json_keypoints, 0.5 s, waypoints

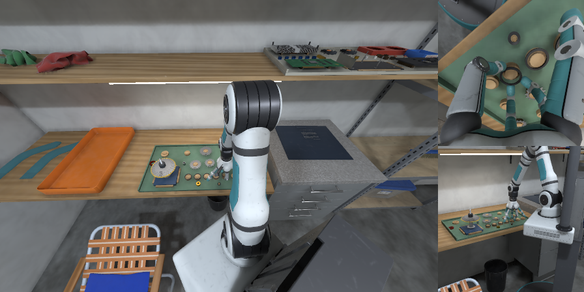R 385 -188 44, 0 0 -100, 86 -51 0, 39, tips 0 -28 147, 104 -34 136, 16 23 147, -16 22 147, -104 -34 137. Base. Camera 7 138 781, 57 -42 -71, -59 -81 0
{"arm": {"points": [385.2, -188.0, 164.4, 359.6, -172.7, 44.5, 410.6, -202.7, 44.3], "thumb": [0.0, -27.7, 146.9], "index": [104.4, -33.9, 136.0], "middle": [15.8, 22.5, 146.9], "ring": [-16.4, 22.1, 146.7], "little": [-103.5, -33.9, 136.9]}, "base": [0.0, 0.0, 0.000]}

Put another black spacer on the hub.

{"arm": {"points": [385.2, -187.8, 181.0, 365.9, -176.2, 61.1, 403.9, -198.5, 61.0], "thumb": [0.0, -23.8, 144.9], "index": [101.9, -33.2, 137.9], "middle": [13.8, 18.9, 145.4], "ring": [-14.0, 19.8, 145.5], "little": [-102.6, -32.9, 137.4]}, "base": [0.1, 0.0, 0.000]}
